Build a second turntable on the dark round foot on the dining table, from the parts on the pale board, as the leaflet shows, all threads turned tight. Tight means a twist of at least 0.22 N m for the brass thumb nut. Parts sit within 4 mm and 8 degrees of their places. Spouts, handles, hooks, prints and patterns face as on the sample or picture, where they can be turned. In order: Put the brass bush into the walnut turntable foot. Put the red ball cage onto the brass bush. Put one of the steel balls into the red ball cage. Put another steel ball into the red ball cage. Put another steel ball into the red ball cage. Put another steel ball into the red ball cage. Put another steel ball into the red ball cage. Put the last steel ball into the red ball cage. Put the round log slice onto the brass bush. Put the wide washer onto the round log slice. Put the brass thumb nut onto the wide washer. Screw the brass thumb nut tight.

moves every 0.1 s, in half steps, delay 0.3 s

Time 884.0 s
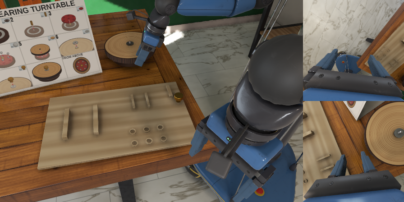C545 R490622425458591502501499600045e592569446 L529595299487599502439490579094e603562334

R571508435497464506500
R570506439497464506500
R566506444496466504500
R555512453497470503500
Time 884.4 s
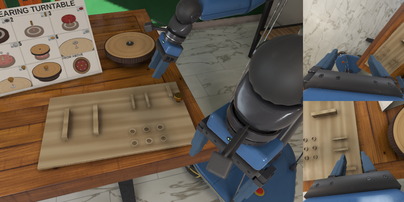C545 R504623408456589489474499597045e599567454 L529595299487599502439490579094e603562334

R541518464499476501500
R527518476497484500500
R515514487497490500500
R505508494
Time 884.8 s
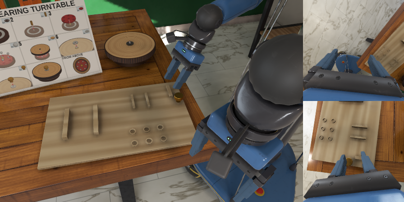C545 R519625396457587477451499587045e601564464 L529595299487599502439490579094e603562334

hold
hold
hold
R500510500
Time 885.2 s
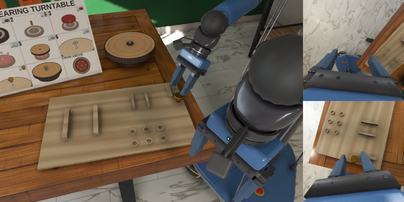C545 R522628392458587472444499583045e601564466 L529595299487599502439490579094e603562334

R500522500
R500528500
R500532500
R500526500
R500516500
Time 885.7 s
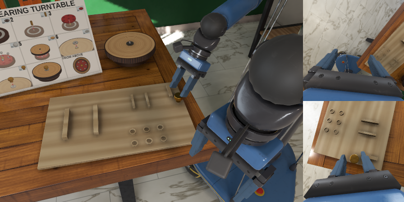C545 R522631392458587472444500583045e600564466 L529595299487599502439490579094e603562334

R500508500
hold
hold
R500498500500500500460
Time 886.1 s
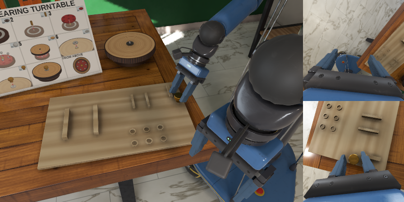C545 R522637392458587472444500583045e599565465 L529595299487599502439490579094e603562334

R500498500500500500460
R500500500500500500460
hold
R500500500500500500463
hold
R500498500
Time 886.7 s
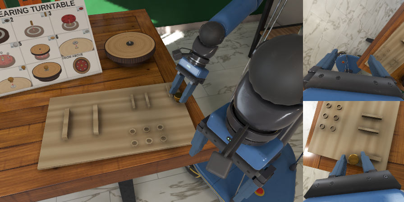C545 R522637392458587472444500583031e599565465 L529595299487599502439490579094e603562334

R500486500
R500472500
R500470500
R501474501
